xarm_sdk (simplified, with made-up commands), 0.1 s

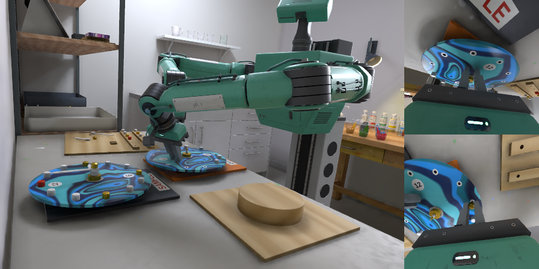R 549 -93 67, 0 0 -100, -8 -100 0, 13. L 595 46 52, -46 -26 -84, 50 -87 0, 13. Base. Camera 962 799 292, -51 -84 -19, -86 50 8
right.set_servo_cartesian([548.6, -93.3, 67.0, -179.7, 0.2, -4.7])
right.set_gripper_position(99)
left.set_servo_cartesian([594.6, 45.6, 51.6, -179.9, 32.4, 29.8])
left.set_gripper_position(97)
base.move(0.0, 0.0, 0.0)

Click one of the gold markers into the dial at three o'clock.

right.set_servo_cartesian([548.7, -93.7, 66.2, -179.7, 0.3, -4.7])
right.set_gripper_position(0)
left.set_servo_cartesian([594.4, 46.1, 44.7, -179.8, 32.1, 29.9])
left.set_gripper_position(98)
base.move(0.2, -0.1, 0.0)
